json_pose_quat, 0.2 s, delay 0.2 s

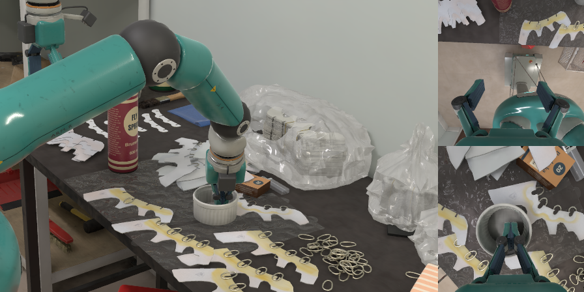R 641 -82 29, 20 29 -93, 84 -54 2, 0. L 402 175 240, 0 0 -100, 0 -100 0, 96. Camera -165 -1064 718, 57 71 -41, 79 -61 5
{"right": {"position": [0.641, -0.082, 0.029], "rotation": [0.080, -0.861, -0.475, -0.163], "gripper": 0.000}, "left": {"position": [0.402, 0.175, 0.240], "rotation": [0.000, 1.000, 0.000, 0.000], "gripper": 0.096}}

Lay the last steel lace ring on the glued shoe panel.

{"right": {"position": [0.640, -0.076, 0.028]}}
